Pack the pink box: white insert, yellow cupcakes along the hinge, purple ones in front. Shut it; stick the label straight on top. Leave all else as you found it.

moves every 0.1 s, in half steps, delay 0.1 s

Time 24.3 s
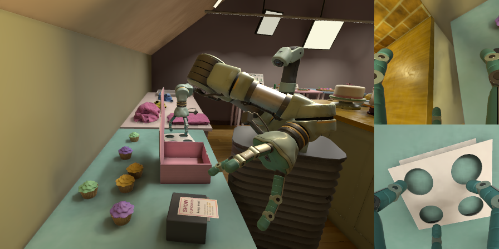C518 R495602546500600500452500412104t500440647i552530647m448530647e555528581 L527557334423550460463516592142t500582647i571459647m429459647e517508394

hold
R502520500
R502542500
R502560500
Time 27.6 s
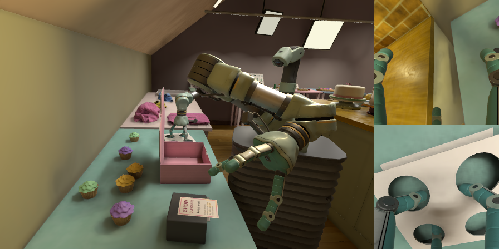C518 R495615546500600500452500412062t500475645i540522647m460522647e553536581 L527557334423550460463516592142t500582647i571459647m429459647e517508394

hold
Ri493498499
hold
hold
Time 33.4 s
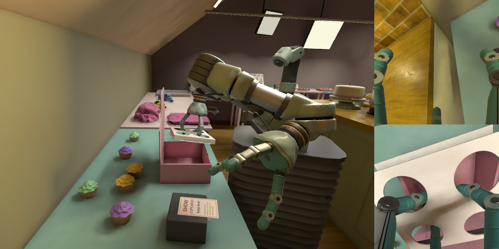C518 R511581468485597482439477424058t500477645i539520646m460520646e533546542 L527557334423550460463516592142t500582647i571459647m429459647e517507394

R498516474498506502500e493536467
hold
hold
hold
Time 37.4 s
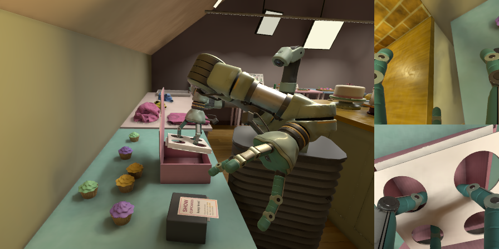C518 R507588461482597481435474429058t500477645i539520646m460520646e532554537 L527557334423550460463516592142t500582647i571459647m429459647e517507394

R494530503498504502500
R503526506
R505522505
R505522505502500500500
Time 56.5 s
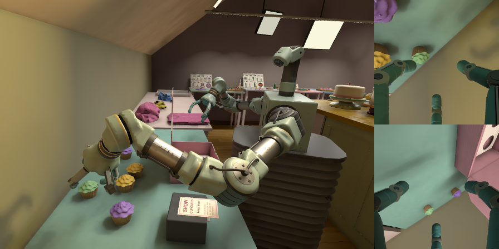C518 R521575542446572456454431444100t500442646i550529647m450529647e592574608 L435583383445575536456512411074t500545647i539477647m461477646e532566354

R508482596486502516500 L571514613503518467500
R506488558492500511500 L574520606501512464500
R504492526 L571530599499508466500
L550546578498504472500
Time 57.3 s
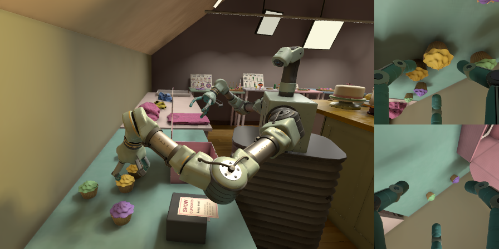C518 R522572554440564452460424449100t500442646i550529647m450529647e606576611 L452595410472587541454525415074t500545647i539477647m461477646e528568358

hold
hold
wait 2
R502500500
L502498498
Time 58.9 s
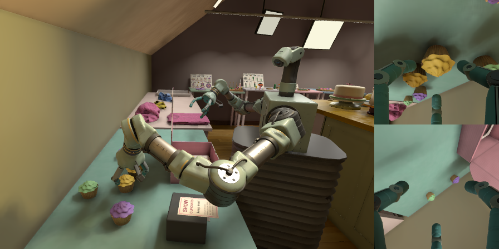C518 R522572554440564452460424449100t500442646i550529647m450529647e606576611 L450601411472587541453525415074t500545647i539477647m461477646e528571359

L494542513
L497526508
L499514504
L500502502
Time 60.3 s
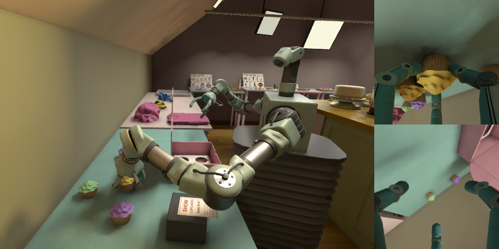C518 R522572554440564452460424449100t500442646i550529647m450529647e606576611 L448609413472587542453525416052t500532648i529482648m470482648e527576361

L502480500i491505497
L502446500m508504497
L508408497500498500500
L515382492498494500500t500494499i491504498m508504498
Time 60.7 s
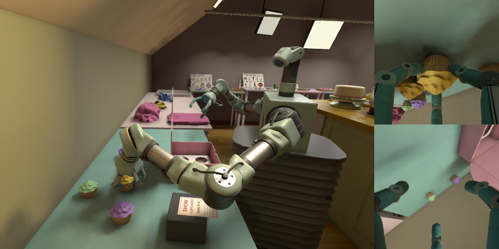C518 R522572554440564452460424449100t500442646i550529647m450529647e606576611 L448606413472587542453525416048t500531646i528484646m471484646e527574361

L526370486498490500500
L534366481500488500500
L539368478500486500500
L541370474500484500500
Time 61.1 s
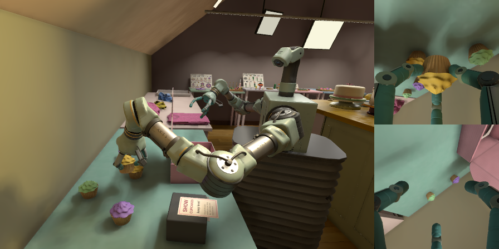C518 R522572554440564452460424449100t500442646i550529647m450529647e606576611 L453582411470587539458525413047t500531647i527484647m471484646e527560358

L545372475500484500500
L549372477500484500500
L556376482500486500500
L565380488500486500500
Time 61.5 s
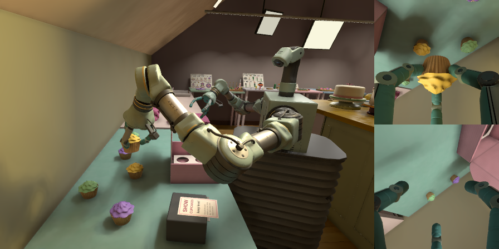C518 R522572554440564452460424449100t500442646i550529647m450529647e606576611 L460559406466587536467525409047t500530647i527484647m472484646e529548355

L579390499500488500500
L594402508500490500500
L606420519
L616440530
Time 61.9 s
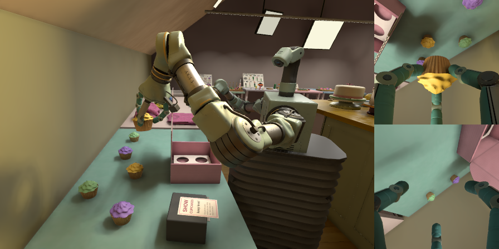C518 R522572554440564452460424449100t500442646i550529647m450529647e606576611 L474540406463587533474524407047t500530647i527484647m472484646e534537352

L621460541
L623480553500504500500
L615502566
R502498500 L603524580502506498500
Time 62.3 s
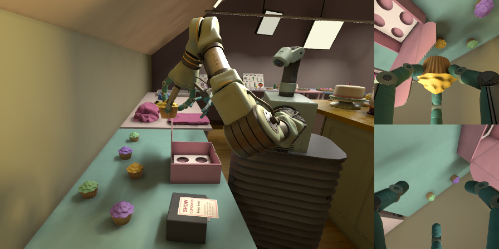C518 R522572554440564452460424449100t500442646i550529647m450529647e606576611 L495534413462587533473524407047t500530646i527484647m472484646e539532349

L580544591
L557560601502502498500
L531574605
L513582603500498500500
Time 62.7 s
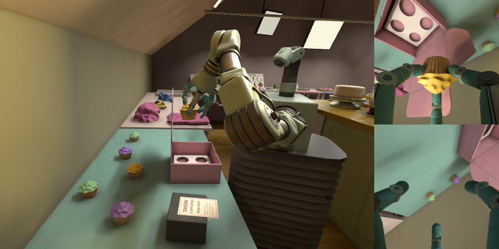C518 R522572554440564452460424449100t500442646i550529647m450529647e605576611 L509542430463587534472524407046t500530646i527484647m472484646e534531354

L499586601
L488590597502498500500e426532575
L483592593502498500500e427542579
L481594590502496500500e430552585
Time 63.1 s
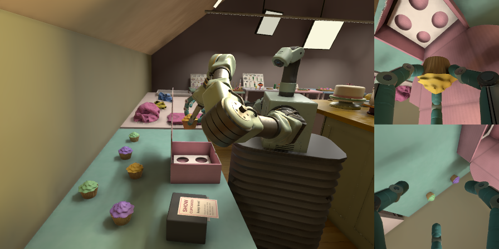C518 R522572554440564452460424449100t500442646i550529647m450529647e606576611 L508558448463587533474524407046t500530646i527484647m472484646e521535366

L481596588
L480600584500496500500
L484594571
L489586552
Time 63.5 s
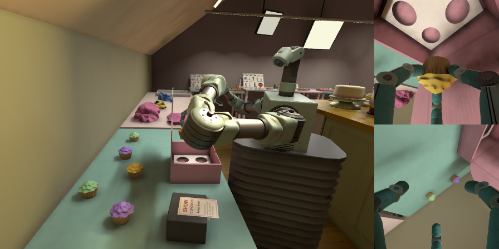C518 R522572554440564452460424449100t500442646i550529647m450529647e606576611 L504576464463587532476524406046t500530646i527484647m472484646e511545380

L494562529
L500534512
hold
hold
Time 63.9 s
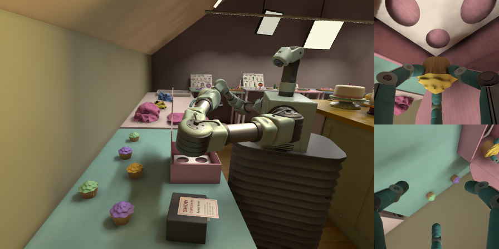C518 R522572554440564452460424449100t500442646i550529647m450529647e606576611 L502587469462587532476524406046t500530646i527484647m472484646e509552384

hold
hold
L499518496
L499538496
L499554494e505560495
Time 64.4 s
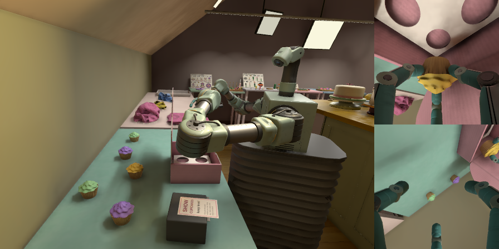C518 R522572554440564452460424449100t500442646i550529647m450529647e606576611 L502589469462587532476524406046t500530646i527484647m472484646e509554384

L501556494
L501556496
L502554498
L502548500
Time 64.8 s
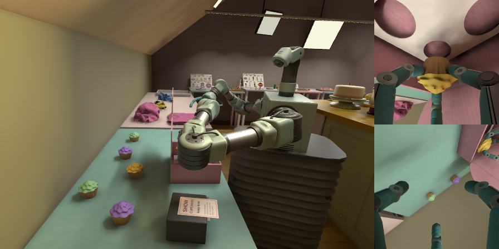C518 R522572554440564452460424449100t500442646i550529647m450529647e606576611 L502599469462587532476524406046t500530646i526484647m472484646e510564383

L502540498
L502532498
L502528498
hold
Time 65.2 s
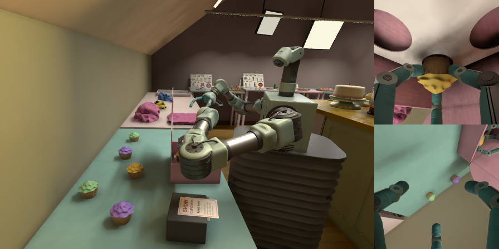C518 R522572554440564452460424449100t500442646i550529647m450529647e606576611 L502607468462587532476524406046t500530646i526484647m472484646e512570382

L502506500502498500500
Lt500495498i493505497m507503498
hold
hold
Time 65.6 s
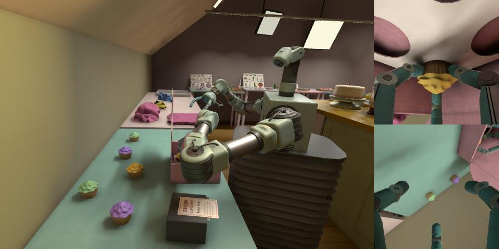C518 R522572554440564452460424449100t500442646i550529647m450529647e606576611 L502608469462587532477525406046t500530646i526484646m472484646e512571382

L502500498t500496499i495503498m505502499
Lt500499500i498501500m502501500
Lt500501500i501500500m499500500
Lt500502500i502499500m498499500
Lt500503500i503498500m497498500
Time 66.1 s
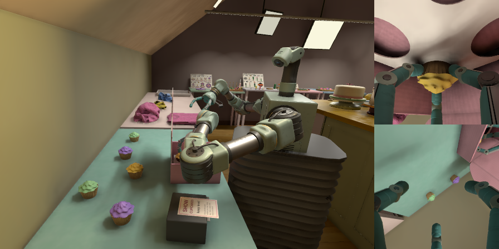C518 R522572554440564452460424449100t500442646i550529647m450529647e606576611 L502608468462587532477525406049t500532646i528484647m471484646e512571382

Lt500504500i503498500m496498500
Lt500509500i507496500m492495501
Lm494496501
Lt500506500m497498501
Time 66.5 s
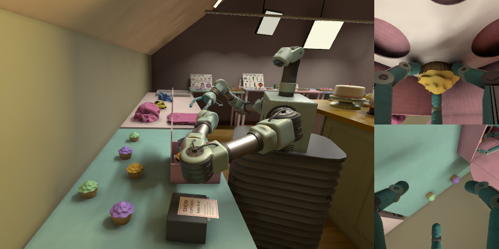C518 R522572554440564452460424449100t500442646i550529647m450529647e606576611 L502608469462587532477525406063t500539646i534480647m464480646e512571382

Lt500504500
L502494498t500504500i502499500
L502466498
L502432498i501500500
L503398493t500499500
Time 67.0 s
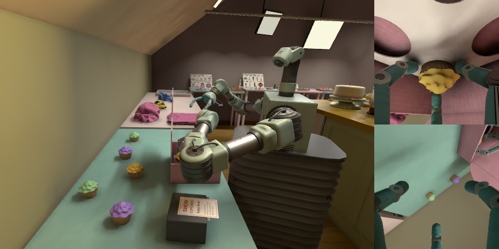C518 R522572554440564452460424449100t500442646i550529647m450529647e606576611 L502607468462587532477525406068t500543646i536479647m464479647e512570382

L506382483e493410491
L510382460504502499500
L515388439506504497500t500499500
L519394420508504497500
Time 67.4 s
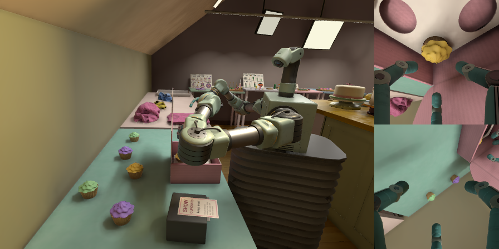C518 R522573555440564452460424449100t500442646i550529647m450529647e605577611 L503586465462586533477526406068t500542646i536479647m464479647e513552377

L522398414508504497500
L523404412510502497500
L521406410508502497500
L519406408508504497500
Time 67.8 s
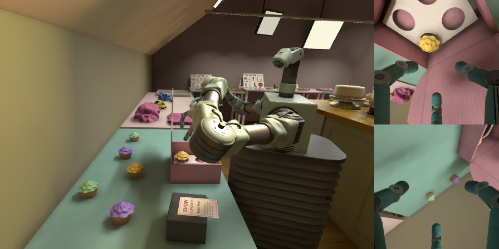C518 R522572554440564452460424449100t500442646i550529647m450529647e605577611 L507568450465585539475531408067t500542646i536479646m464479647e525543360

L515406407506506497500
L506408406504508497500
L494412406500512500500
L474416407496516503500
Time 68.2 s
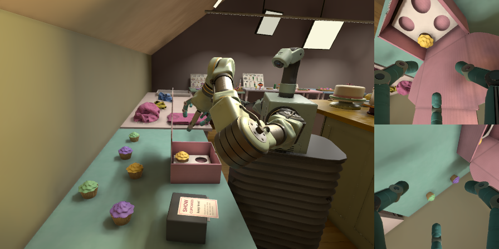C518 R522572554440564452460424449100t500442646i550529647m450529647e605577611 L509552433468584543472535410067t500542646i536479647m464479647e538540349

L457424411491522507500
L434438421484526513500
L417456433478530515500
L406474449474530518500
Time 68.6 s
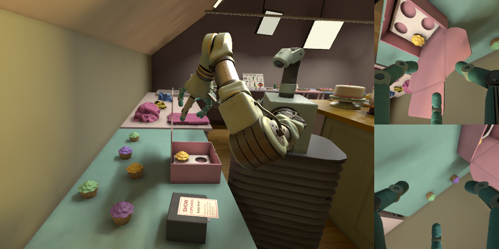C518 R522572554440564452460424449100t500442646i550529647m450529647e605577611 L500539417469585542458528414067t500542646i536479647m464479647e539538348

L399490462474530518500
L393508475474532518500e455500537
L390524484478532515500
L393550498483530511500
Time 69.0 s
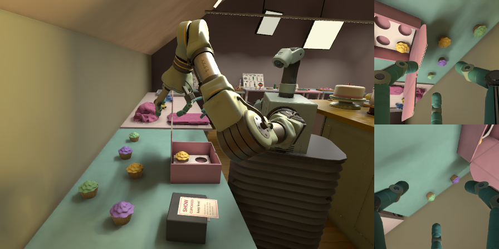C518 R522572554440564452460424449100t500442646i550529647m450529647e605577611 L484537411469588536442512420067t500542646i536479646m464479647e533537353

L400572511489526506500
L417592526496522501500
L433600536501516496500
L450608544509512491500
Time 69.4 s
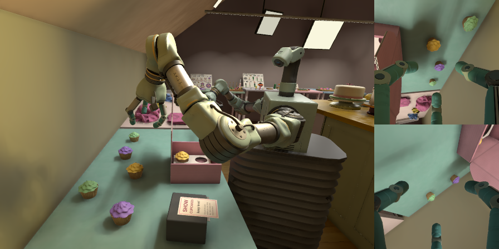C518 R522572554440564452460424449100t500442646i550529647m450529647e606576611 L466549411472589535428504431067t500542646i536479646m464479647e525543360

L461610548512508486500
L467612551512506486500e474580540
L471612551512504486500
L473614550510504488500
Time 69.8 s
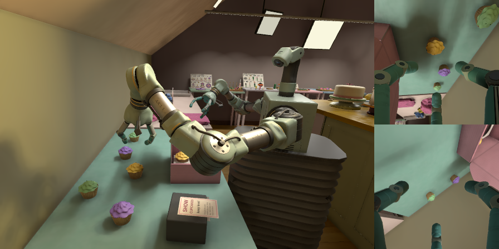C518 R522572554440564452460424449100t500442646i550529647m450529647e606576611 L457571421482589543424515436067t500542646i536479647m464479647e518559368

L475612548510504488500
L482598543507504493500
L489580532505502495500
L495546519
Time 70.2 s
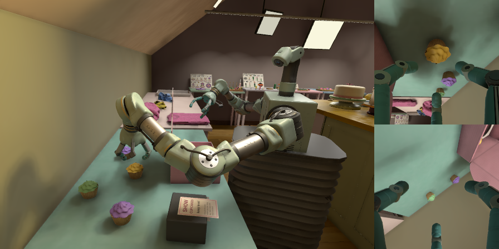C518 R522572554440564452460424449100t500442646i550529647m450529647e606576611 L453591430489587548424524440067t500542646i536479647m464479647e516571374

L499520508
hold
hold
hold
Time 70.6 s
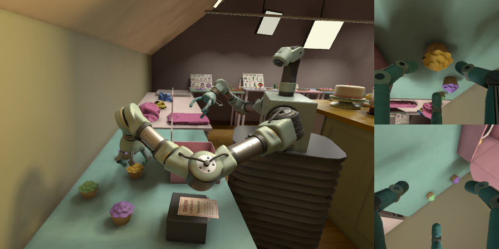C518 R522572554440564452460424449100t500442646i550529647m450529647e606576611 L452595431490587549424525440067t500542646i536479647m464479647e516573375

L499518508t500503500i503498500m497498500
L498538514
L497556521
L497554521
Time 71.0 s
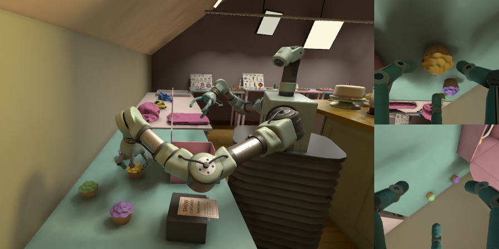C518 R522572554440564452460424449100t500442646i550529647m450529647e606576611 L451601433490587549424525440073t500545646i539478646m462478647e517576376

L499546518
L500534514
L501518506
hold
